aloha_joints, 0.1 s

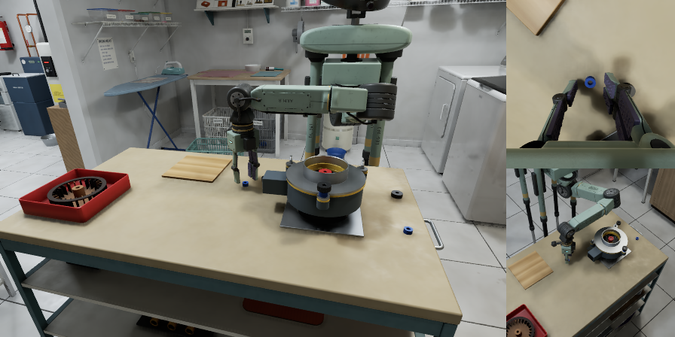R joints -16 108 85 105 72 90 43, 599 -296 36, 0 0 -100, -74 68 0, 45. Torso joints 620. Base. Camera 1412 -30 456, -87 -26 -42, -27 96 -3
[-0.287, 1.878, 1.482, 1.837, 1.249, 1.575, 0.750, 0.38, 0.620, 0.000, 0.000, 0.000]

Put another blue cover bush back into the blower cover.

[-0.287, 1.864, 1.500, 1.848, 1.267, 1.558, 0.746, 0.38, 0.620, 0.000, 0.000, 0.000]
